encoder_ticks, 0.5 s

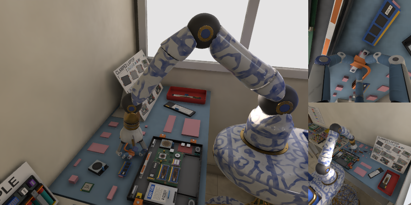R joints -9 45 3 99 -10 31 20, 556 86 808, 9 -3 -100, 100 -2 9, 31, tips 0 -23 132, 20 11 132, -22 11 133. Torso joints 528. Base. Camera 303 649 1401, 23 -84 -50, -97 -26 0
1947,2563,2084,3175,1938,2406,2279,31,0,-23,132,20,11,132,-22,11,133,528,0,0,2048

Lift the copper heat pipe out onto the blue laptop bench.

1946,2563,2083,3175,1937,2405,2280,39,0,-28,131,23,12,132,-25,13,133,528,0,0,2048
